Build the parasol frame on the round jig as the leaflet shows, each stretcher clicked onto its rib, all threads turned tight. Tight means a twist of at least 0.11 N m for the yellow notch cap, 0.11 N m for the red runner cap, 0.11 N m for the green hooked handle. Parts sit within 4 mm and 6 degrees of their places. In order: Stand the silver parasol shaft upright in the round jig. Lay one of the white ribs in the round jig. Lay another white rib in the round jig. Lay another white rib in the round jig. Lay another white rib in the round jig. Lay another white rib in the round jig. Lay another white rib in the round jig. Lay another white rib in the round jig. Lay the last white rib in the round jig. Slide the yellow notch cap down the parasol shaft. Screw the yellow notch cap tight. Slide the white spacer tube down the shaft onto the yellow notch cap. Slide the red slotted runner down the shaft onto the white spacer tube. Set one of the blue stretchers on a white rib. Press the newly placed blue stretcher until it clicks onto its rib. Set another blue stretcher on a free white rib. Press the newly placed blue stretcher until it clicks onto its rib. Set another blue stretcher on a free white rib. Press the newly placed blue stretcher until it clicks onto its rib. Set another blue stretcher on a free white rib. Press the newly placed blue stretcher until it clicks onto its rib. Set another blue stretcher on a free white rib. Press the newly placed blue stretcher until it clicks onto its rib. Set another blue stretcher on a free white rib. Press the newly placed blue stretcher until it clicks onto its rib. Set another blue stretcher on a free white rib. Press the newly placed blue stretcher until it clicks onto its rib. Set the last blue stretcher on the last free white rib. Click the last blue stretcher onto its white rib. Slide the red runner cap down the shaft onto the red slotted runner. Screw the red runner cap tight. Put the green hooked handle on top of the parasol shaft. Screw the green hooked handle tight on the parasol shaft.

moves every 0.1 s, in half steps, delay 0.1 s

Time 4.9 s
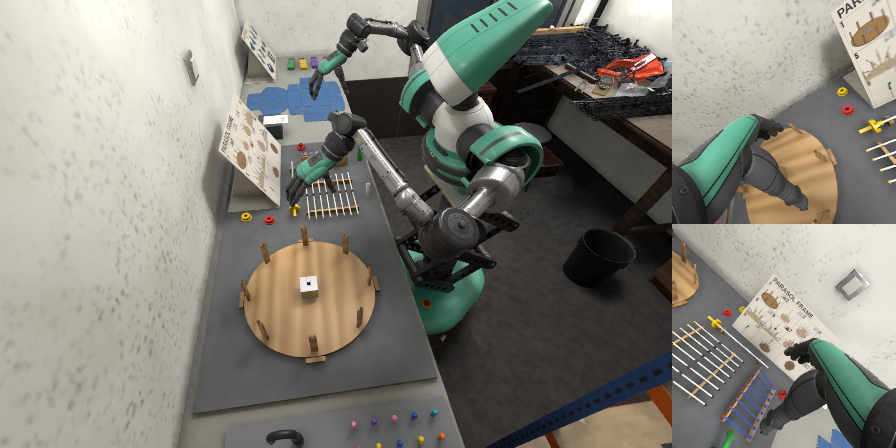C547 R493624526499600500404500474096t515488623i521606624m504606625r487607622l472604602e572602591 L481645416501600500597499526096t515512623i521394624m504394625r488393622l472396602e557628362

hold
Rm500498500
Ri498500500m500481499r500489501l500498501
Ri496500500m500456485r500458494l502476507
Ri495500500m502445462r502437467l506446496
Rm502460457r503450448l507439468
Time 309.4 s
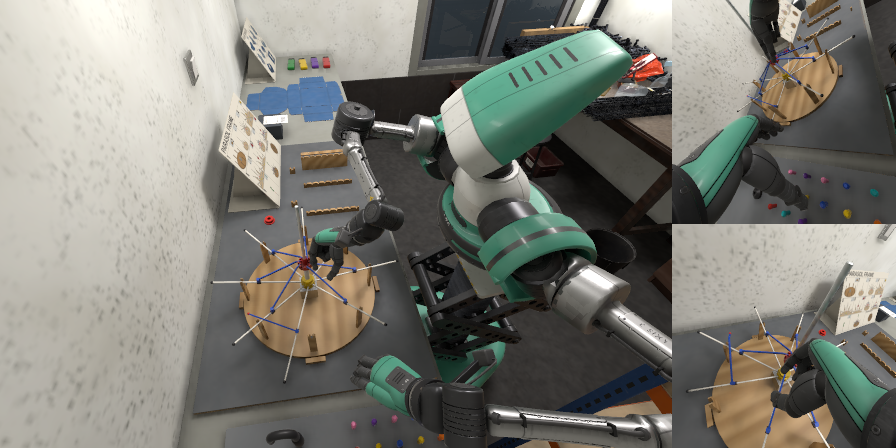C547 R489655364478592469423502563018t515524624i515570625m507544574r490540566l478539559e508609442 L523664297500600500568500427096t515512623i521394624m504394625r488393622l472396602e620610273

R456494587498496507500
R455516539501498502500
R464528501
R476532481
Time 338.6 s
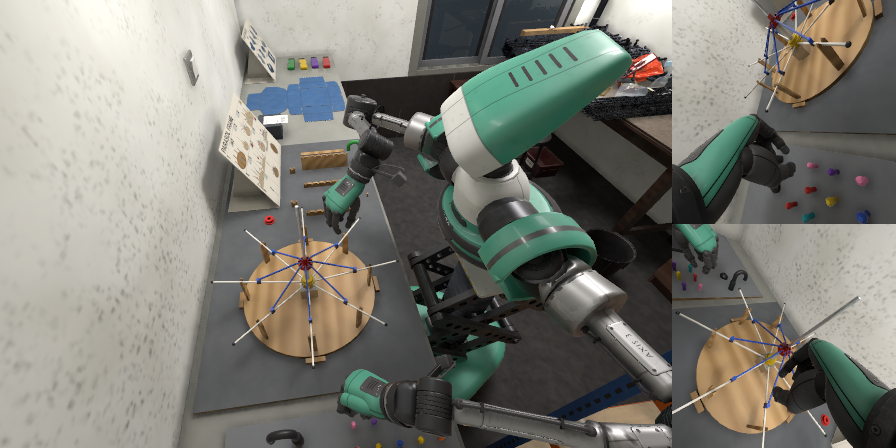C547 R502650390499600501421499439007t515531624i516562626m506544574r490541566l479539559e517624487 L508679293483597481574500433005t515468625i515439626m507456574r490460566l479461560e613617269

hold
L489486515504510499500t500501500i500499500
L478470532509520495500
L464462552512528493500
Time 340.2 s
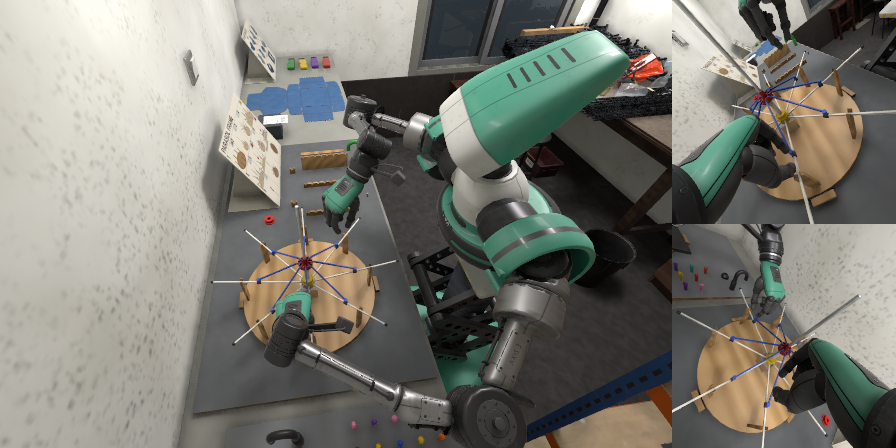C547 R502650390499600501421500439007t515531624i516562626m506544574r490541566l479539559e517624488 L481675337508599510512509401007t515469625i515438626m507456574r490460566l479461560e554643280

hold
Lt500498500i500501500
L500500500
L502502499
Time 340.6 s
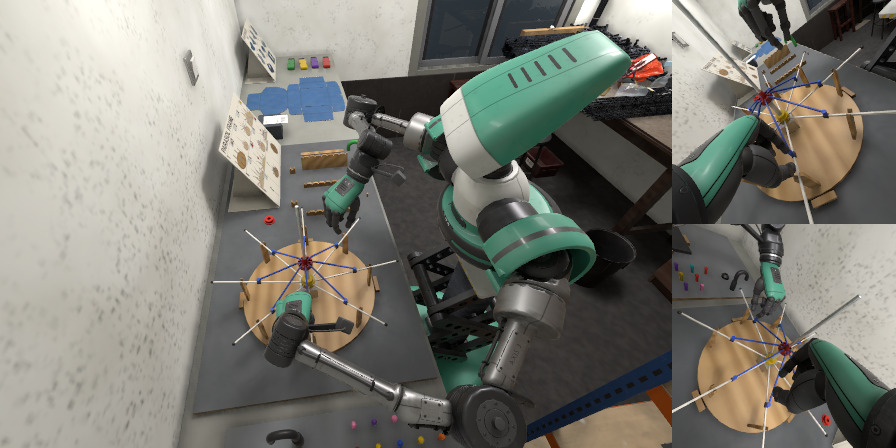C547 R502650390500600501421500439007t515531624i516562626m506544574r490541566l479539559e517624488 L481675337508599510513509401006t515468625i515439626m507456574r490460566l479461560e554643280

L502504499499500503500
L502506499
L500510500
L500514500
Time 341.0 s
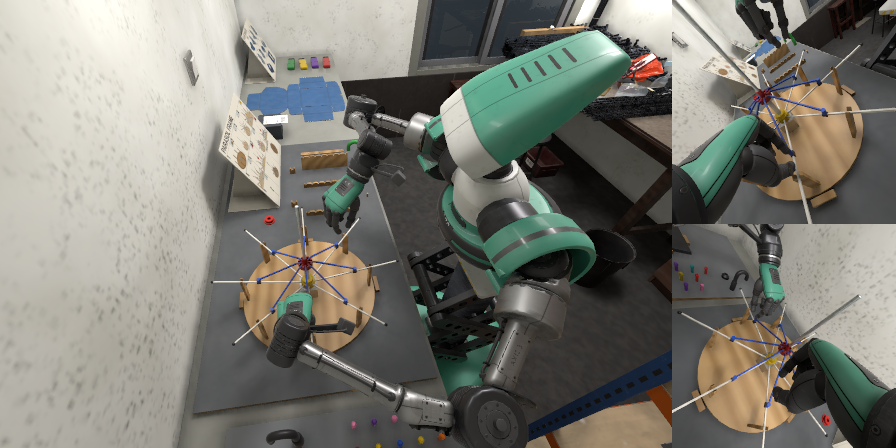C547 R502650390500600501421500439007t515531624i516562626m506544574r490541566l479539559e517624488 L481676337507599510513509401004t515467625i515439626m507456574r490460566l479461560e554644280

L500516500
L499522498i500499500
L499526498
L499526496i500498500
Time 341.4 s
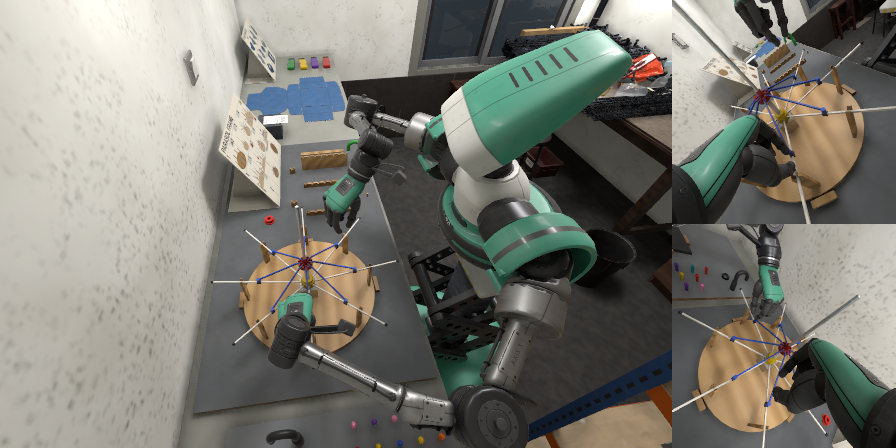C547 R502650390499600500421500439007t515531624i516562626m506544574r490541566l479539559e517624488 L481677338506599511512510401004t515467625i516440625m507456574r490460566l479461560e555644280

hold
L500520496i499497500
L500512496
L500500496i499497501
L501490497
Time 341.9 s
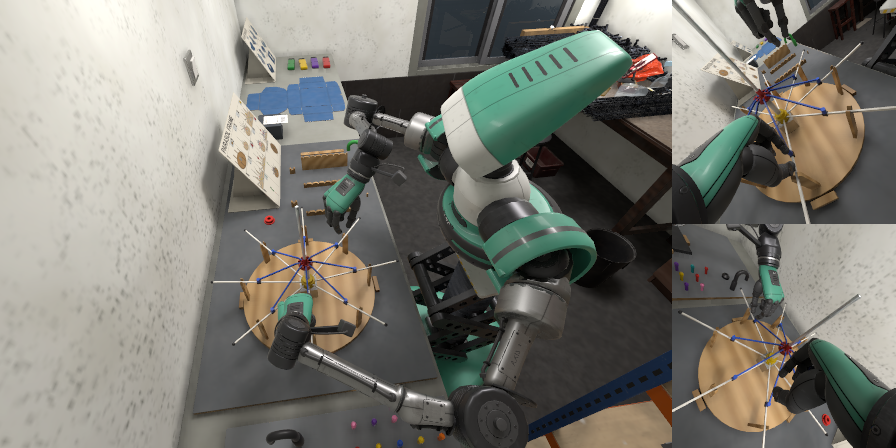C547 R502650390499600500421500439007t515531624i516562626m506544574r490541566l479539559e517624488 L481677338506599511512510401004t515467625i516439624m507456574r490460566l479461560e555645280

L500484500
L500482500i500501500
L503488501i500502500
hold
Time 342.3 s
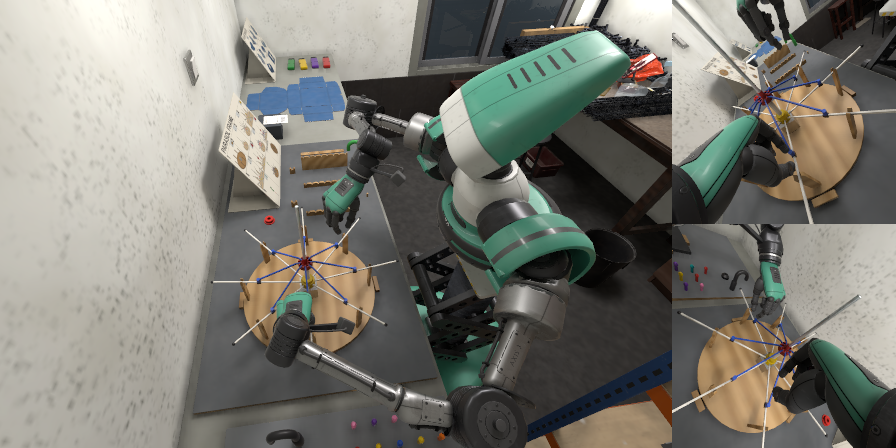C547 R502650390499600501421500439007t515531624i516562626m506544574r490541566l479539559e517624488 L481675337507599510512509401005t515467625i515438626m507456574r490460566l479461560e554644280

hold
hold
R483498513499514498500t500495500i499506499 L500490500
R463498527497530497500t500489500i499511499 L506482498500498500500
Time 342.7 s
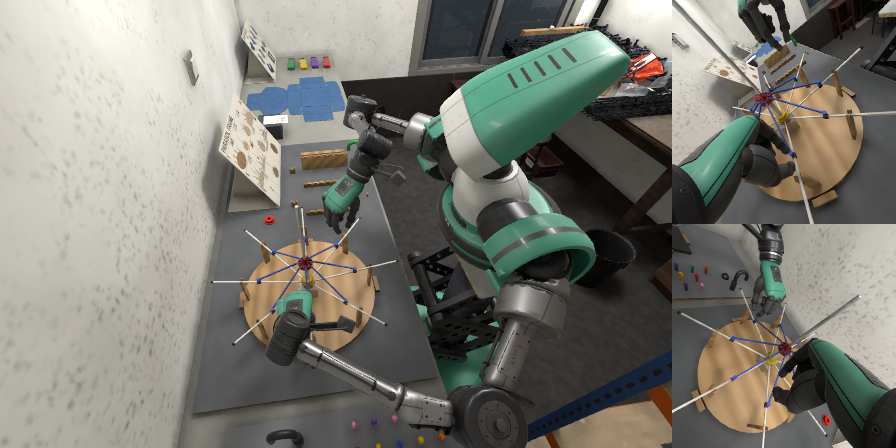C547 R502650390500600500420500439007t515531624i516562626m506544574r490541566l479539559e517624488 L481674337507599510513509401004t515467625i515439626m507456574r490460566l479461560e554643280

R446504542494544496500t500487500i499513500 L524476495498492501500
R438512550493552494500e515502522 L545476489494486502500e553480465
R435520555494556496500e514502520 L569478473493478505500e586470452
R436526557494558496500 L587480458491470505500
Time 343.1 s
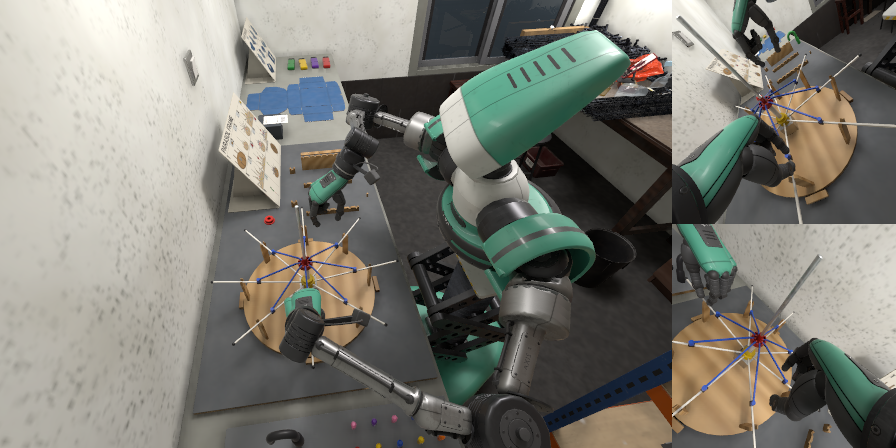C547 R490652399503600495405501469027t515518624i515575625m507544574r490541566l479539559e519625491 L488669335505600508520507402004t515467625i515439626m507456574r490460566l479461560e559641276

R438532556494558496500 L592482443490468506500
R440536555494558496500 L586482435491468504500
R439540558493560498500 L578482425494468500500
R441542557492560501500 L572484419497468499500
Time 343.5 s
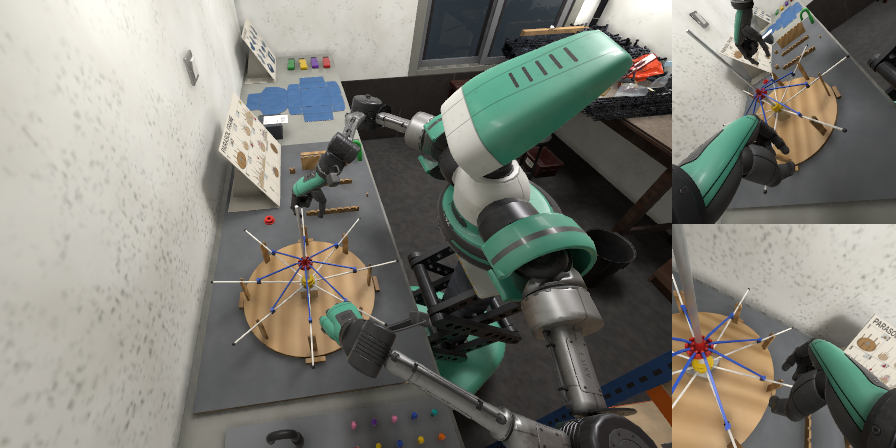C547 R477659411503599489401504512028t515517624i515576626m507544574r490541566l479539559e521627494 L506665322500600501542501409004t515467625i515439626m507456574r490460566l479461560e586632267

R442542556493558503500e505512507 L566490415499468498500
R446542555491558504500 L559498413499468498500
R446544555490558508500 L543504423499474498500
R448546554491558510500 L528508440499482498500
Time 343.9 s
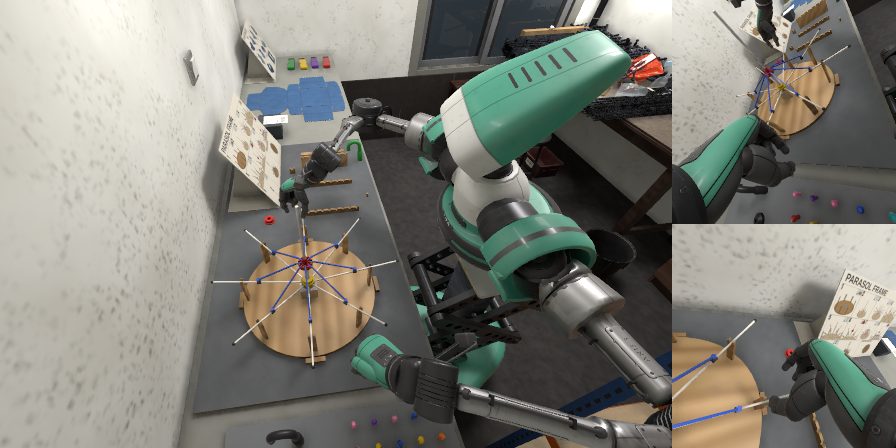C547 R464668423495598482415505552028t515517624i515576626m507544574r490541566l479539559e523631496 L519664304500600500563500422004t515467625i515439626m507456574r490460566l479461560e612619269

R447548552492558514500 L512508465500490500500
R448550550493560516500
R450554549494560517500e489518483 L499500498
R454556548496558517500e488520479
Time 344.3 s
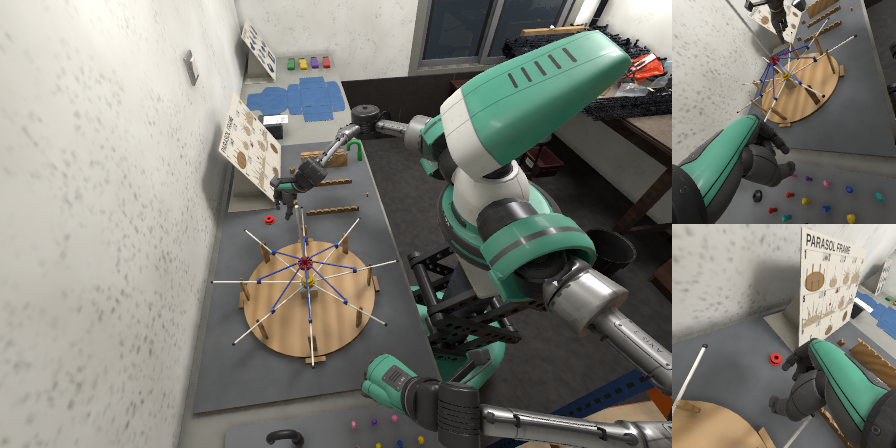C547 R452678434477596482445503583028t515517624i515576626m506544574r490541566l479539559e522636495 L522665298500600501567501426004t515467625i515439626m507456574r490460566l479461560e619616271

R456556547498558516500
R460558541499556513500
R468552534501546513500
R477540524500536511500
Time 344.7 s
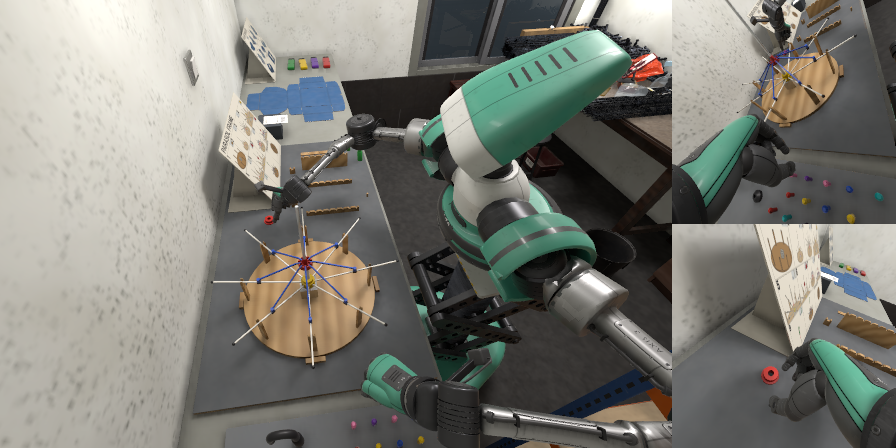C547 R442690444462592493483501599028t515517624i515576626m507544574r490541566l479539559e519641489 L522665298500600500567500426004t515467625i515439626m507456574r490460566l479461560e619616271

R488522513500520506500
hold
hold
hold
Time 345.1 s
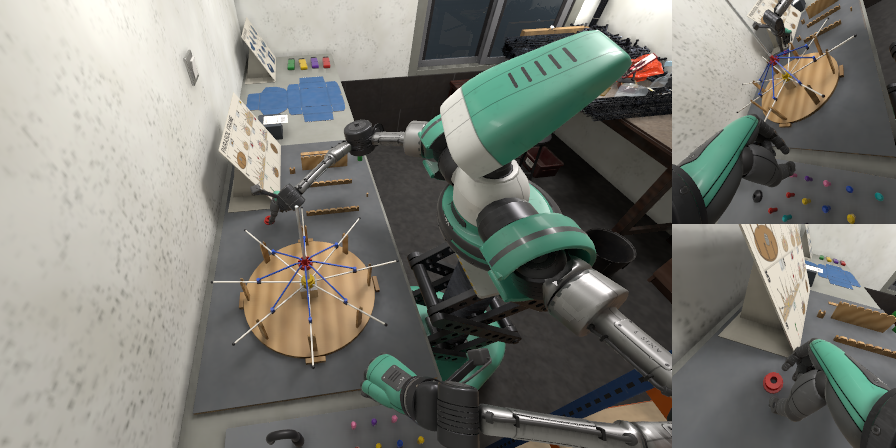C547 R440695446457590498495500600028t515517624i515576626m507544574r490541566l479539559e517645485 L522665298500600500567500426004t515467625i515439626m507456574r490460566l479461560e619616271

R497506503
R492514507499500498500
R490520506
R489520504
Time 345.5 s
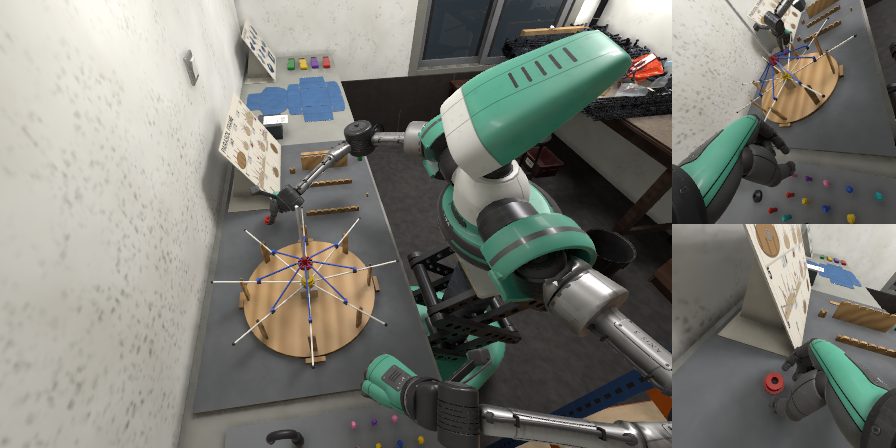C547 R439697447458591498495500600028t515517624i515576626m507544574r490541566l479539559e517645485 L522665298500600501567500426004t515467625i515439626m507456574r490460566l479461560e619616271

R491516504
R494512502t500503500i500496500
Rt500505500i500494500
R500502500
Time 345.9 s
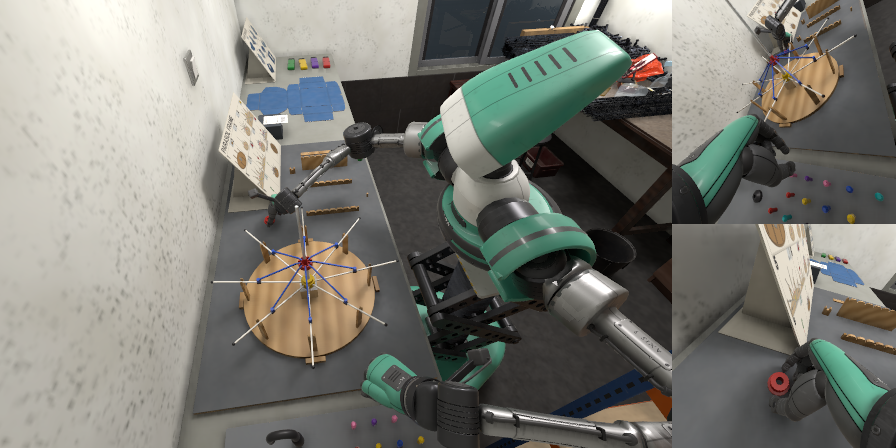C547 R437700448458591498495500600026t515518624i515574626m507544574r490541566l479539559e517646483 L522665298500600500567500426004t515467625i515439626m507456574r490460566l479461560e619616271

R500500500t500504500i500494500
Rt500503500i500494500
Rt500503500i500494500
Rt500503500i500494500
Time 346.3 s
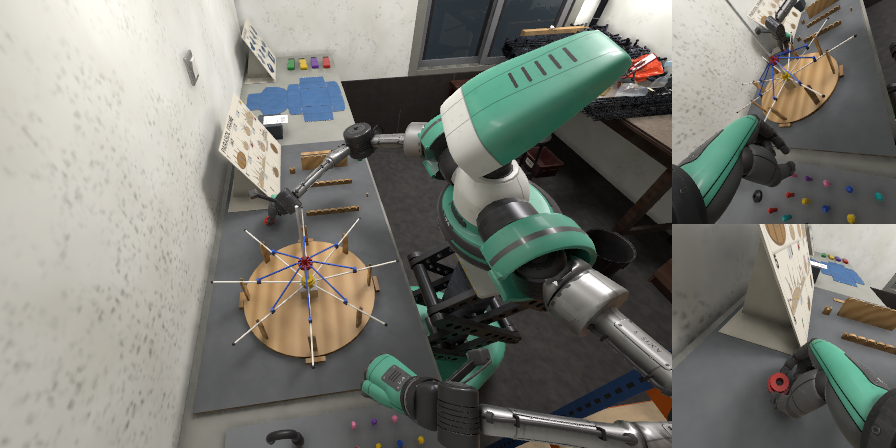C547 R437700448458591498495500600017t515523624i515567626m507544574r490541566l479539559e517647483 L522665298500600501567500426004t515467625i515439626m507456574r490460566l479461560e619616271

Rt500499500
Rt501505499i501494498r500500499
Rt501511498i502489497m500500497r500500497l500500498
R500498500t501516496i502487495
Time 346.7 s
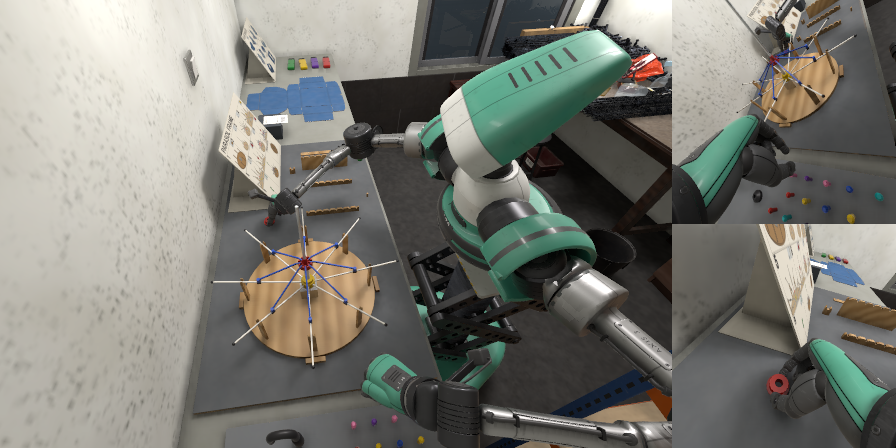C547 R437700448458591498495500600016t515523624i515564626m507544574r490541566l479539559e517647483 L522665298500600501567500426004t515467625i515439626m507456574r490460566l479461560e619616271

R501490497i502487496m500500497r500500497l501500497
R500480496t501513497i502488496m500500497r500500497e496486500
R503466490500496500500t501508499i501492498m500500497l501501498
R507452484500490500500t501507499i501494498m500500497r500500497l500500498
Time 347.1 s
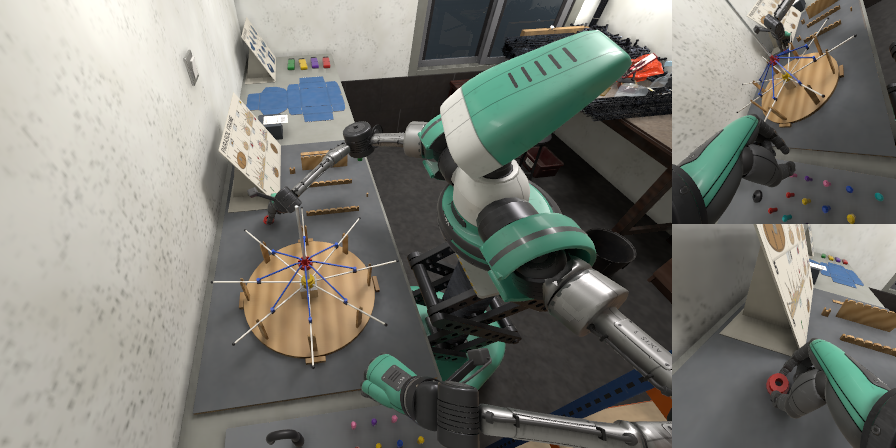C547 R437697447458591498495500600015t515524624i515564625m507544570r490540562l479539556e517645483 L522665298500600500567500426004t515467625i515439626m507456574r490460566l479461560e619616271

R513436478500476500500m500500497l500500498
R517426472500462500500i501494499m500500497r500501497l500501498
R521422466500452500500i501493499
R522422462501446502500e522464541
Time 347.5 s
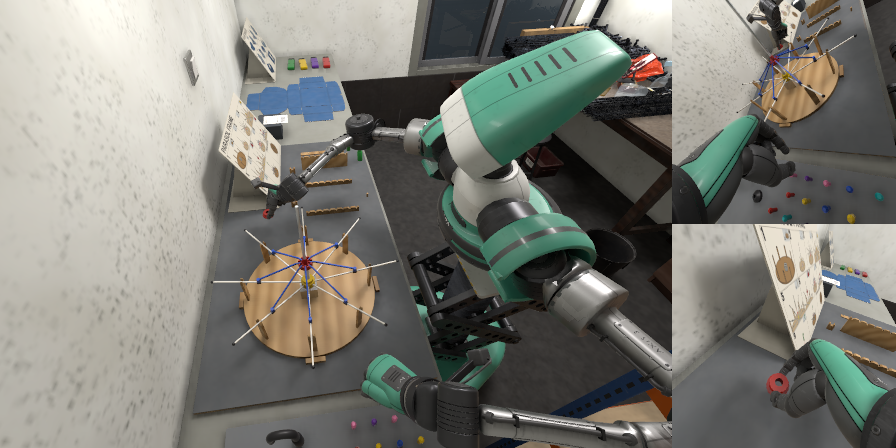C547 R440684441459591489474500597015t515524624i515565626m507544566r491541559l479540553e518641488 L522665298500600501567500426004t515467625i515439626m507456574r490460566l479461560e619616271

R523424459503442501500e524464540
R523424459503440501500e524468536
R523426459501440502500e523474532 Le499508498
R522426457499442503500t500508499i501491498m500500499r499501499e521476526
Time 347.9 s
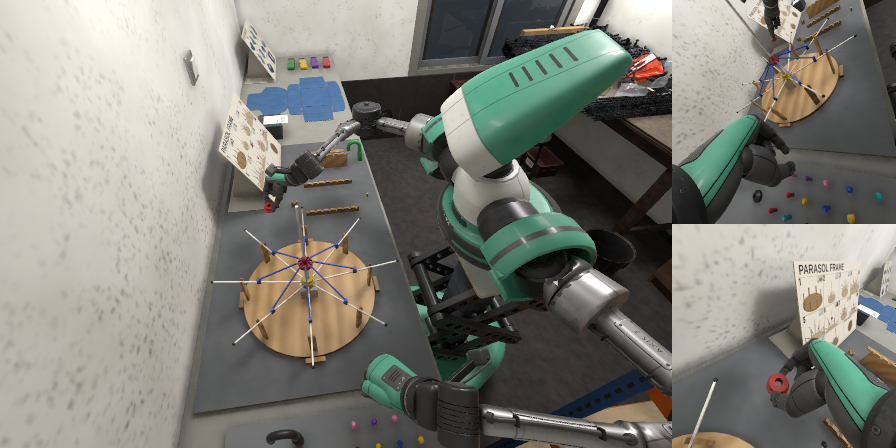C547 R445667432466591475436498577015t515524624i515564626m507544566r491541558l479541553e523634496 L522665298500600501567501426004t515467625i515439626m507456574r490460566l479461560e619615271

R521428455500442500500t500507499i501493498l500501499e516478520
R521426453500442500500e515478518
R523426453499442503500t501509498i501492497
R523428453499442503500t501510498i501490498m500501499r500501499
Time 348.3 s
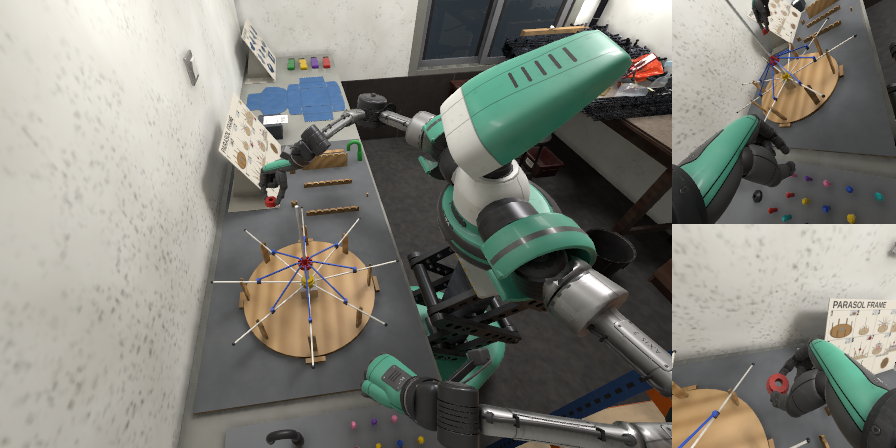C547 R450652422479591463410497543015t515524624i515564626m507544565r490542558l479542552e527629500 L522665298500600501567500426004t515467625i515439626m507456574r490460566l479461560e619616271

R523430453500440500500t501512497i501489497l500500499
R524430450499440498500t501513497i502487496m500501499r500501499
R523430448499442498500t501514497i502486496m500500499
R524432446500442500500t501512497i502487496r500500499
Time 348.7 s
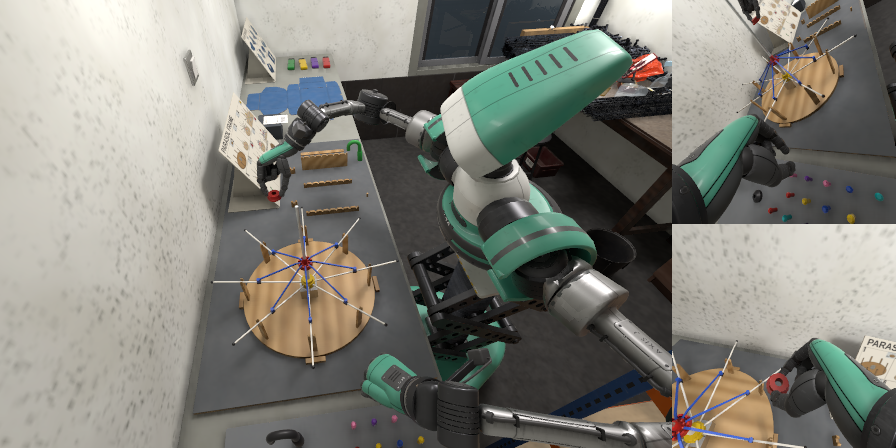C547 R456637411497591458400497501015t515525624i515564626m507545564r490543557l478542551e526625500 L522665298500600500567500426004t515467625i515439626m507456574r490460566l479461560e619616271

R524432446500442500500t501511498i502489497
R525436443499442498500t501509498i502490497e468478456
R526438441499440498500t500506499i501493499
R528438440501440497500m500500501r500500501l500500501
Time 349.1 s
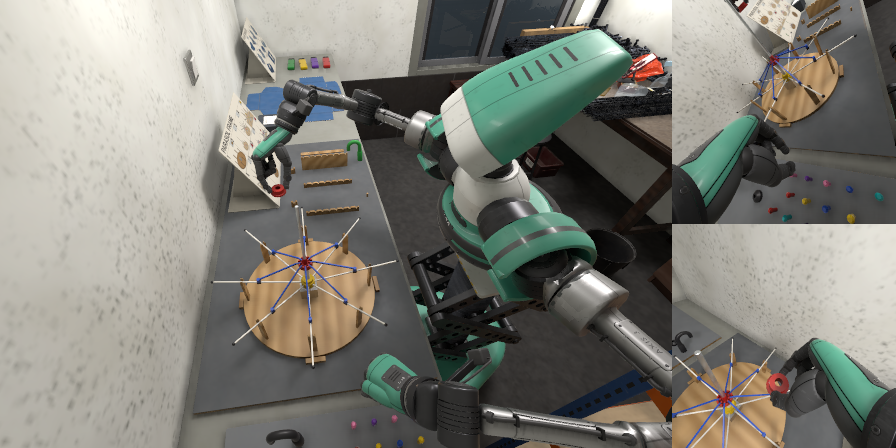C547 R462623399515591461409498459015t515524624i515564626m507545563r490543556l478542551e520622492 L522665298500600500567500426004t515467625i515439626m507456574r490460566l479461560e619616271

R529442437502442499500
R532448434500442500500i501493498m500500502
R536460431500442500500
R537472430500444500500
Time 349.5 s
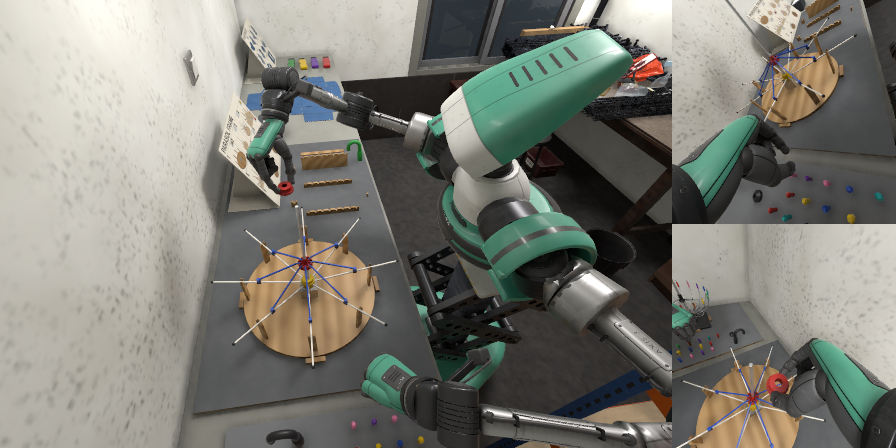C547 R469611386531591472435499424016t515524624i515564626m507545564r490543557l478542552e512617477 L522665298500600500567500426004t515467625i515439626m507456574r490460566l479461560e619616271

R535490440500454500500
R528502455500464500500
R515504477500480500500
hold
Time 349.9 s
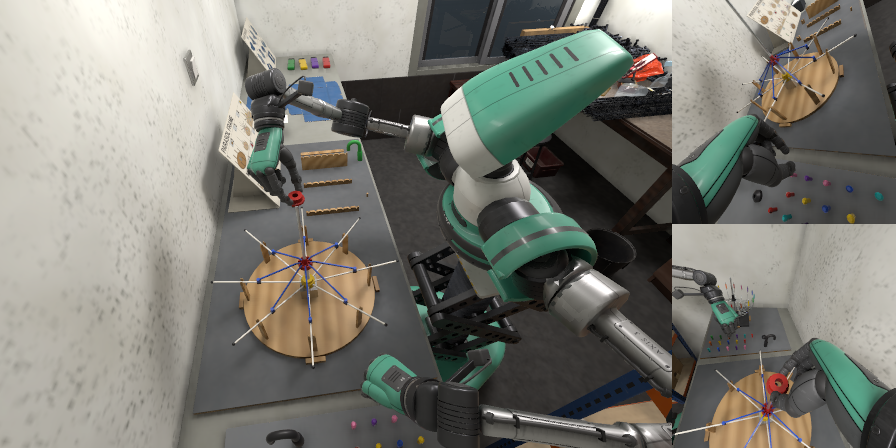C547 R476609375538591484462499407016t515524624i515564626m507545565r490543557l478542552e508614461 L522665298500600500567500426004t515467625i515439626m507456574r490460566l479461560e619616271

R501500502
hold
hold
R499500498500498500500
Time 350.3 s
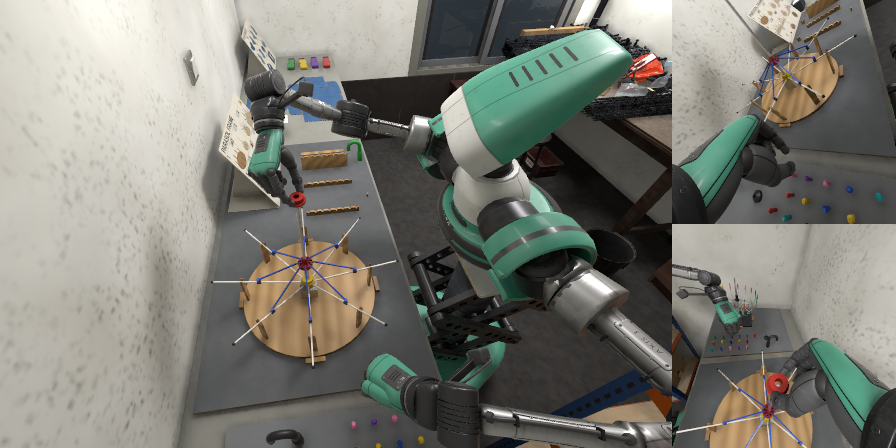C547 R476609375538591484463499407016t515524624i515564626m507545565r490543557l478542552e508614460 L522665298500600500567500426004t515467625i515439626m507456574r490460566l479461560e619616271

R499502498500494500500
R499504498500490500500
R499504498500488500500
R499504498498488501500e499494492
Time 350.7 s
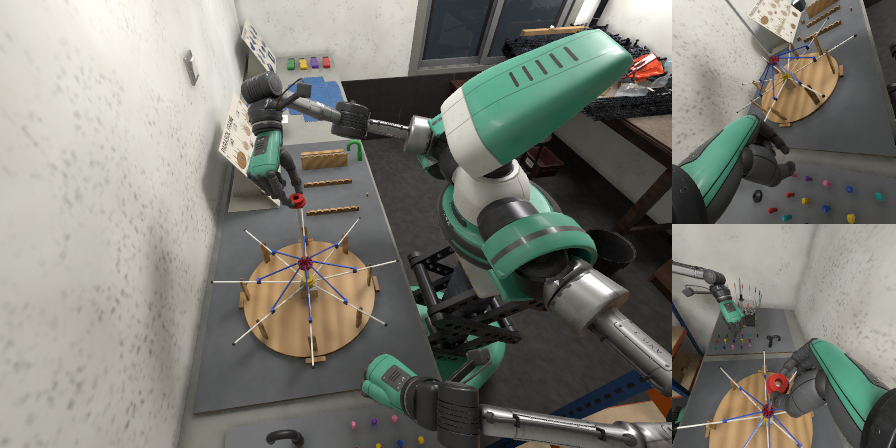C547 R476610374539591486468499405016t515524624i515564626m507545565r490543557l478542552e507614458 L522665298500600500567500426004t515467625i515439626m507456574r490460566l479461560e619616271

R499504498499488503500
R497508499501492502500
R501510497500494500500
R500512500
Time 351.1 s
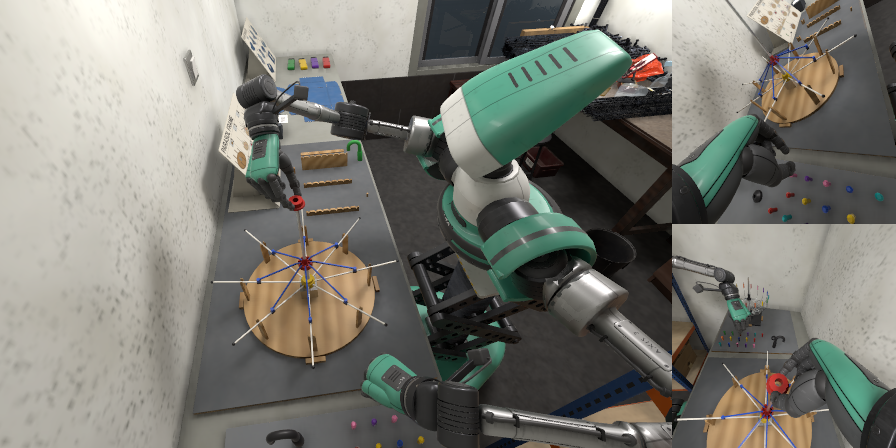C547 R476612374539591489475499403016t515524624i515564626m507545565r490543557l478542552e507614456 L522665298500600501567500426004t515467625i515439626m507456574r490460566l479461560e619616271

R501512502
R501512502
R500512500
R500516500500498500500
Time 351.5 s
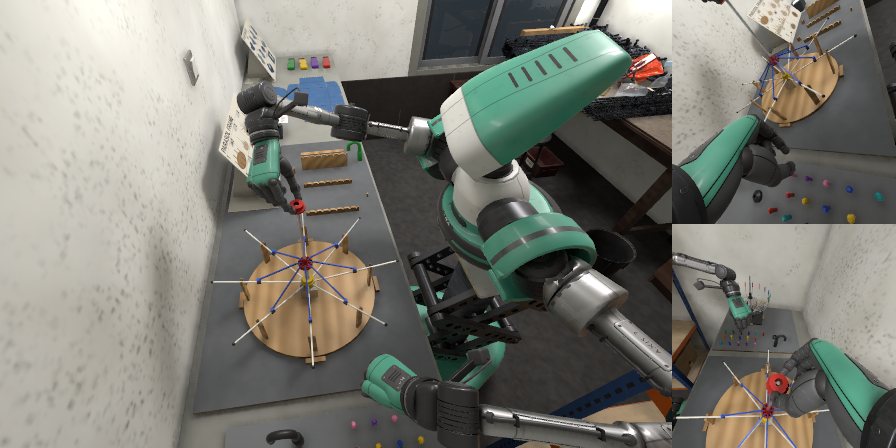C547 R476614374540591489475498403016t515524624i515564626m507545565r490543557l478542552e507616457 L522665298500600500567500426004t515467625i515439626m507456574r490460566l479461560e619616271

R502526499500494500500
R501544497500486500500
R499558498500478500500
R499562498500470500500
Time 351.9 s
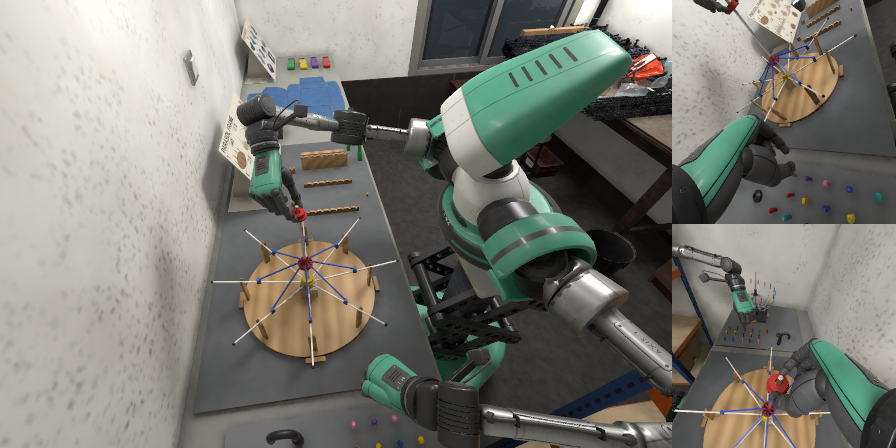C547 R476622374540591492483499402016t515524624i515564626m507545565r490543557l478542552e507619457 L522665298500600500567500426004t515467625i515439626m507456574r490460566l479461560e619616271

R501554497500466500500
R502546495500462500500t501508498r500499501l501499501
R500542496500462500500
R500538496500462500500
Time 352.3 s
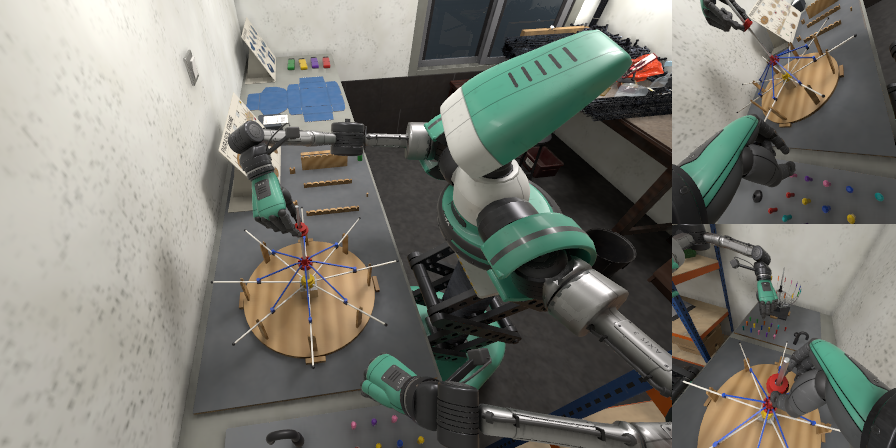C547 R476633374541591502508498400016t515524624i515564626m507545565r490542558l478541552e506624450 L522665298500600500567500426004t515467625i515439626m507456574r490460566l479461560e619616271

R503538497500462500500i501492498
R503538497501462502500t501507499i501493498
R501540497501462502500
R501538497500462500500
